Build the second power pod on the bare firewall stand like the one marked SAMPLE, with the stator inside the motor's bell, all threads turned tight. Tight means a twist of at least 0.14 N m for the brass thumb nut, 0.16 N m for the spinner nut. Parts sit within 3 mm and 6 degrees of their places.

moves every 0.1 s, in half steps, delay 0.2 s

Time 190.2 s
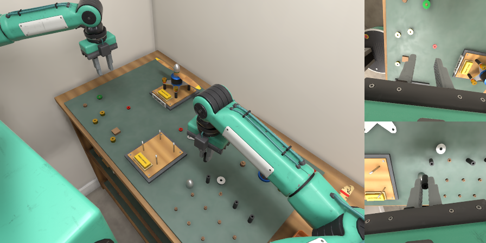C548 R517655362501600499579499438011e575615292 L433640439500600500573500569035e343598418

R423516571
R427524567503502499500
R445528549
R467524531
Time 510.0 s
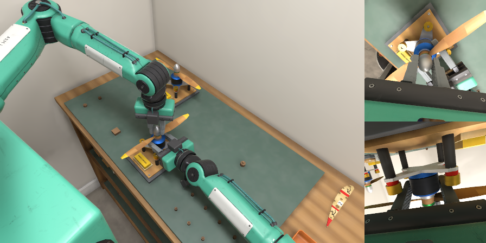C548 R482667385434520573426500433050e570647269 L483657383500600500596500472025e402587426

L499498497500614500500e499506502
L498498499500614500500
L498498499500608500500e500502500
L498498499500570500500
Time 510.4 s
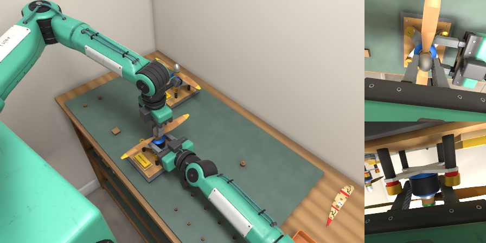C548 R482667385434520573426500433050e570647269 L483657382500600500547500412025e402588426

L499498497500528500500
hold
hold
L499498497498530499500
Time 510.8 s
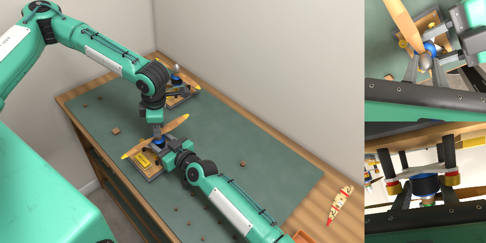C548 R482668385434520572426500433050e570647269 L483657382500600500507500400024e402588426

L499498497498554499500
L499498497500544500500
hold
hold
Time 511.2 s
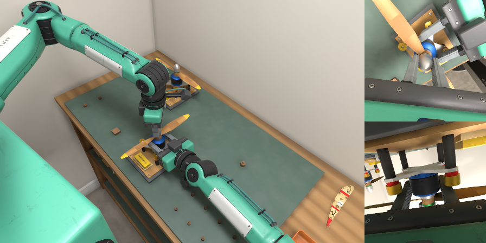C548 R482668385435520573426500433050e570647269 L483657383501600500485500401024e402588426

hold
L499498497498516499500e497496501
L499498497498528499500
L499498497500524500500
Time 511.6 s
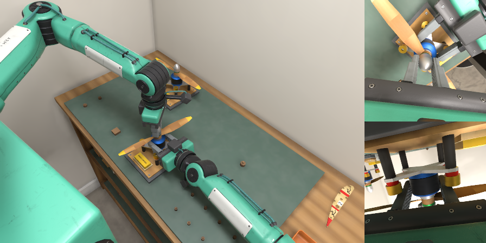C548 R482668385434520573426500433049e570647269 L483657382500600500481500402024e402588426

hold
hold
L499498497500500500511
hold
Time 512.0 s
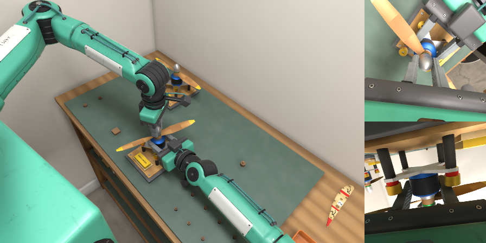C548 R482668385434520572426500433048e570647269 L483657382500600500468500405024e402588426

hold
hold
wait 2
L498500499500458500500
L498500499500416500500
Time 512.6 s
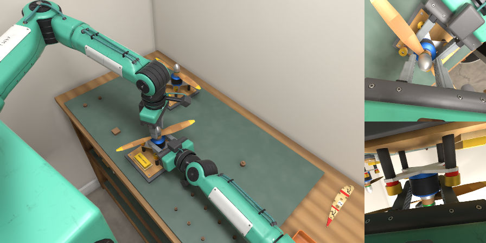C548 R482668385434520572426500433048e570647269 L483657382500600500468500405035e402588426

L498498499500396500500e504496497
L499498497500396500500
L499498497501394498500
L498498499502394501500e502500501
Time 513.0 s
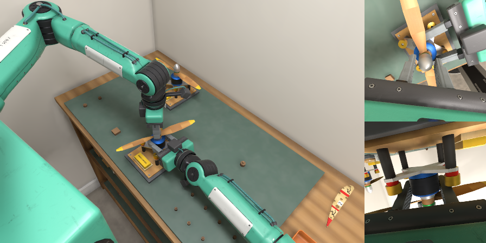C548 R482668385434520572426500433048e570647269 L483657383500600500524500403035e402587426

L498498499502394501500
L501498498500396500500e503494499
L499500497500396500500
L498498499500394500500
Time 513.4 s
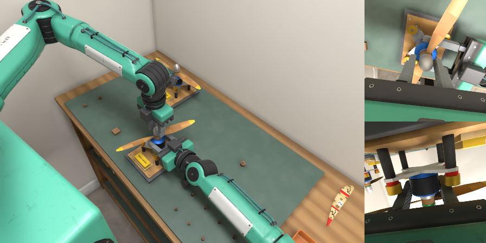C548 R482668385434520572426500433048e570647269 L483657382500600500584500446035e402587426

L498498499500394500500e500496500
L498498499500394500500
L499498497502394501500
L499498497502396501500
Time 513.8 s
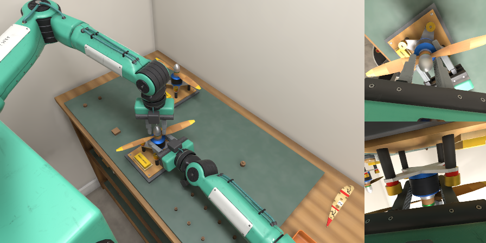C548 R482668385434520572426500433048e570647269 L483657383500600500598500518035e402586426

L499498497500396500500e503496499
L498498499500394500500
L498498499500394500500
L499500497500402500465e503498499
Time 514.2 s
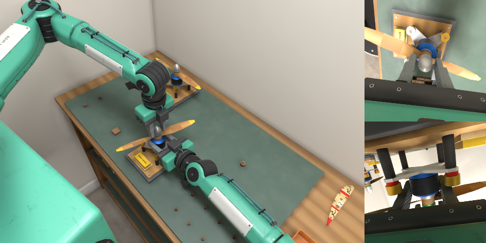C548 R482668385434520572426500433048e570647269 L483657382500600500559500580035e403585426

L499498497501438498500
L499498497501476498500
L498498499500494500500
hold
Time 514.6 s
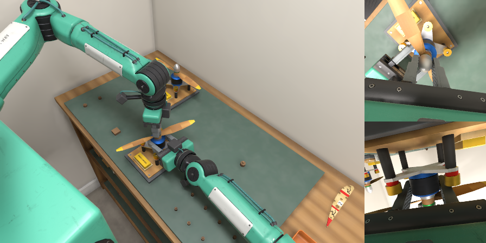C548 R482667385434520572426500432048e570647269 L483657382501600500508500600024e402585426

hold
L500498500500540500500
L498498499500582500500
L498498499500604500500e503504499
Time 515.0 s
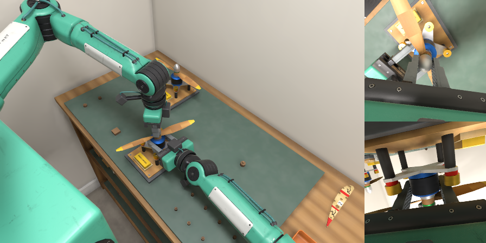C548 R482667385434520572426500432048e570647269 L483657382500600500509500600024e402585426

L499498497500608500500
L499498497500608500500
L499498497500606500500e499506502
L497498496500606500500
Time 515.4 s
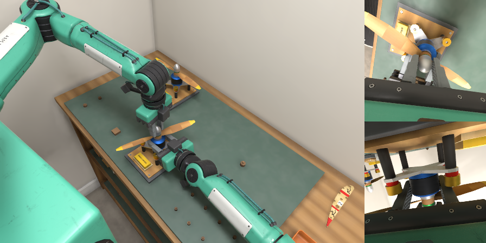C548 R482668385434520573426500433048e570647269 L483657383500600500573500569025e402586426

L497498496500606500500e503502499
L497498496500608500500
L496498498499608502500e503502499
L496500498499606502500
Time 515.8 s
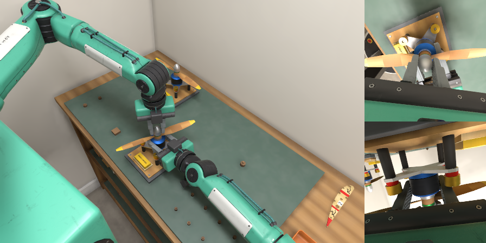C548 R482668385434520573426501433048e570647269 L483657383501600500600499501025e402587426

L496500498500606500500
L496500498500606500500e500502500
L496500498500606500500
L498498499500606500500
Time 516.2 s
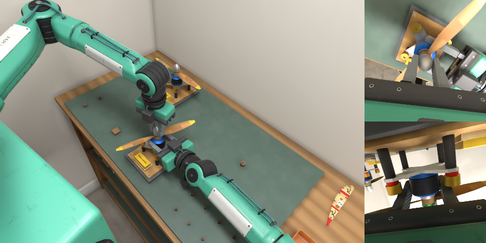C548 R482668385434520573426500433048e570647269 L483657382500600500574500432025e402587426

L498498499500600500500e500504500
L498498499500566500500
L498498499500528500500
hold
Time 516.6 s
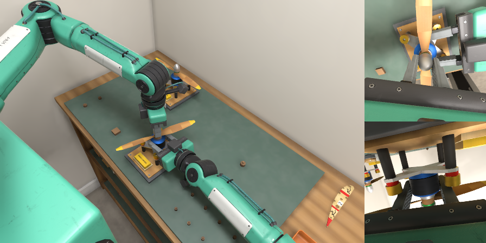C548 R482668385434520573426500433048e570647269 L483657383500600500513500401025e402587426

hold
L499498497500530500500
L499498497500554500500
L499498497500544500500
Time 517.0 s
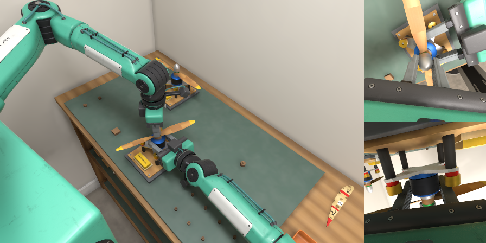C548 R482668385434520573426500433048e570647269 L483657383500600500506500400025e402588426

hold
hold
hold
R499496497500500500514
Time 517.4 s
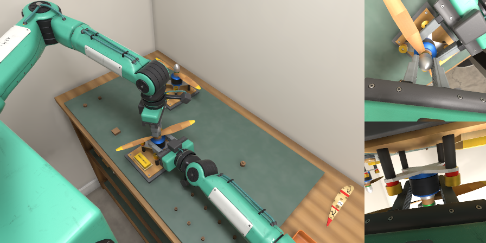C548 R482668385434520572426500433048e570647269 L483657383500600500481500402024e402588426

hold
R496498498
hold
R502496492
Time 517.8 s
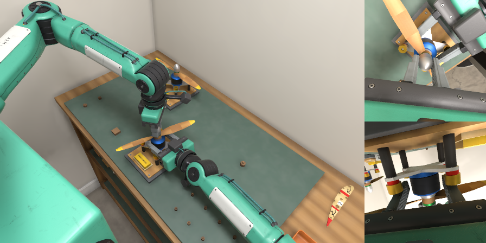C548 R482667385434520572426500433062e570647269 L483657382500600500481500402024e402588426

R514492480
R529488463
R543484448
R551482436
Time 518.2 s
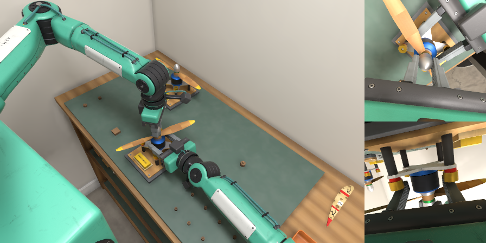C548 R485666381434520572426500433062e571647263 L483657383500600500481500402024e402588426

R557478432
R557470432
R557458432
R555448438
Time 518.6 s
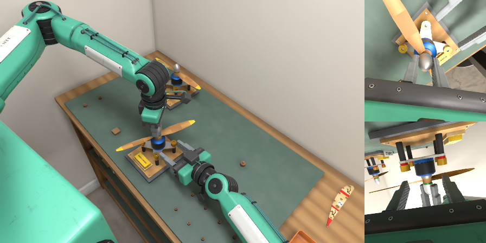C548 R497662368434520572426500433062e572646244 L483657382500600500481500402024e402588426

R550440444
R541440453 L498498499500488500500
R529448463 L498498499500468500500e503494499
R518462477 L498498499501440498500
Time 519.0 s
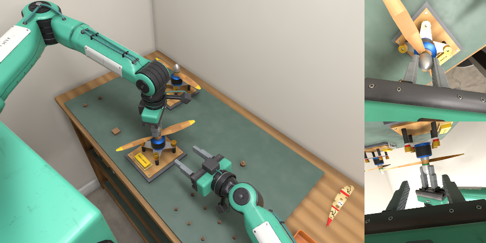C548 R508651356434521572426500433062e573637228 L483657382500600500484500401024e402588426

L498498499501412498500
R498494499 L498498499501394498500e500500500
L500498500500388500500
L498498499500386500500e503496499
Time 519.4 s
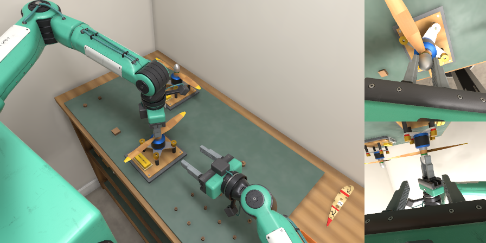C548 R511646353434520572426500433062e574634224 L483657382500600500540500408024e402587426

L498498499500386500500
L497498501501394498500
L497498501501406498500e497496501
L497498501500424500500
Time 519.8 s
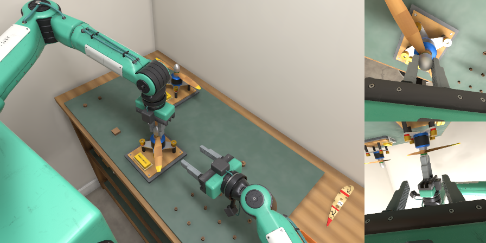C548 R511646353434520572426500433062e574634224 L483657382500600500594500465024e402587426

L498498499502446501500
L498498499502468501500
hold
hold
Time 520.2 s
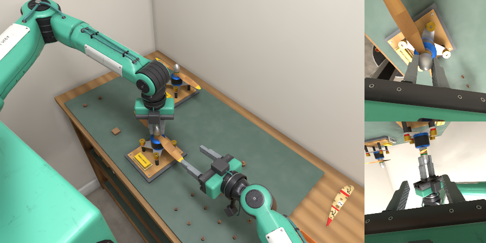C548 R511646353434520572426500433062e574634224 L483657382500600500600500506024e402586426

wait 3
L496498500
hold
hold
L497498501500500500514
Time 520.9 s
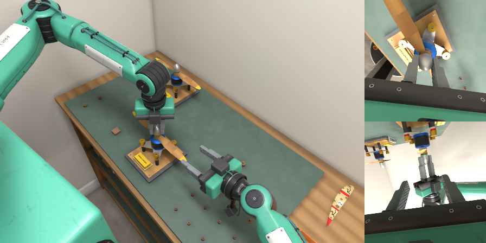C548 R511646353434520572426500433062e574634224 L483657382500600500600500507024e402586426

hold
hold
hold
L496496498
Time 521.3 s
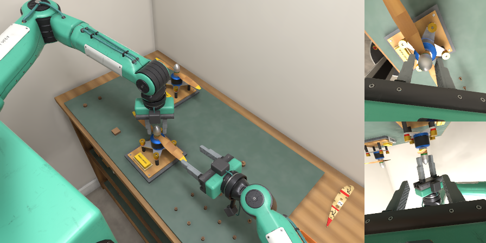C548 R511646353434520572426500433062e574634224 L483657383500600500600500507038e402587426

L496484498
L498468499
L498444499
L498426499e494458495
L496414498
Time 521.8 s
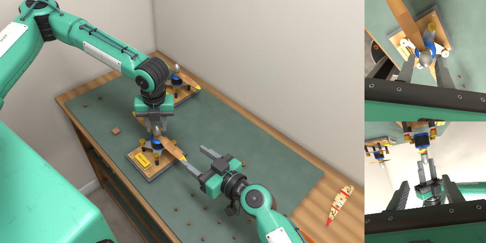C548 R511646353434520572426500433062e574634224 L483651383500600500600500507038e401584426

L498416499
L498432499
L498456499
L498478499
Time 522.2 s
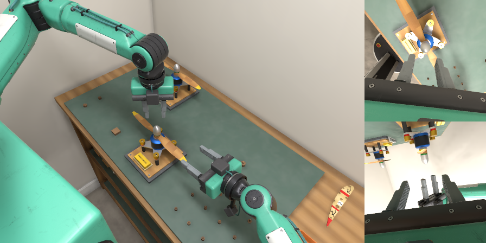C548 R511646353434520572426500433062e574634224 L483635382500600500600500506038e400575424

hold
hold
hold
hold
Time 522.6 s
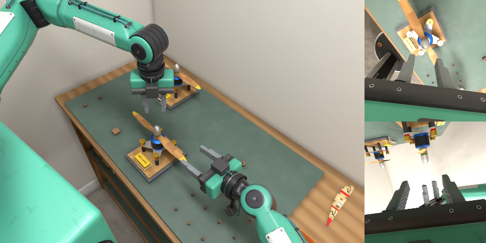C548 R511646353434520572426500433062e574634224 L483632382500600500600500506038e400574424

hold
hold
hold
hold
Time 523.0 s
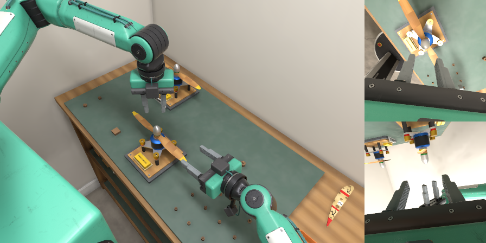C548 R511646353434520572426500433062e574634224 L483632382500600500600500506038e400574424

hold
hold
hold
hold
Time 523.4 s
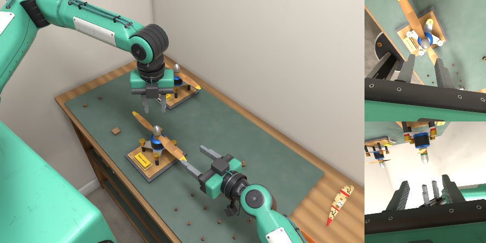C548 R511646353434520572426500433062e574634224 L483632382500600500600500506038e400574424

done
